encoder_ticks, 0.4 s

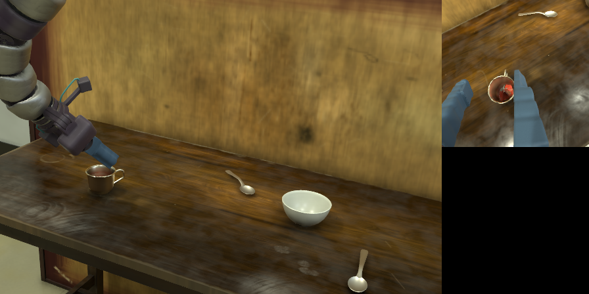R joints -44 24 30 35 -13 -25 145, 479 286 99, 67 26 -70, 36 -93 0, 90. Torso joints 317. Camera 306 -834 592, 34 86 -37, 94 -34 6
1547,2318,2394,2443,1899,1760,3703,90,317

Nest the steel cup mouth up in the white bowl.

1463,2336,2396,2415,1906,1774,3797,84,316
